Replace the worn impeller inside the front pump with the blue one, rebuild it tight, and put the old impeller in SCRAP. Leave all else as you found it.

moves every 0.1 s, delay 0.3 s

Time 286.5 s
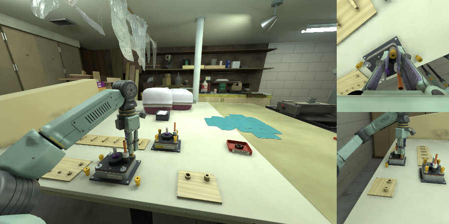C516 R457573352500600500577500436017e420554281

R501500500500452500500
R501500500500450500500
R500499500500450500500
R500499500500449500500
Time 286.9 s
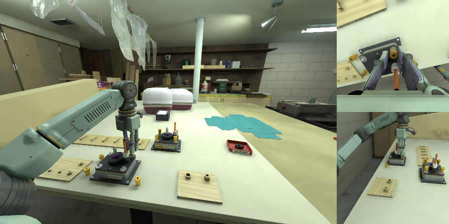C516 R457573352500600500594500465024e420551278

R500500500500450500500e502494497
R500500500500450500500e498503502
R500500500500449500500e500501502
R500500500500450500500e500500500
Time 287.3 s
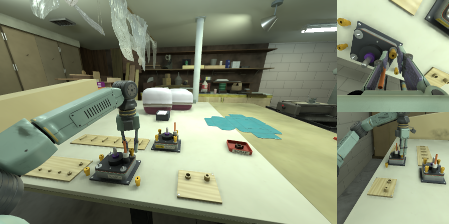C516 R457573352500600500592500540024e423543274

R500500500500450500500e500499499
R500500500500449500500e499502501
R500500500500450500500e501499499
R500500500500451500500e501498498
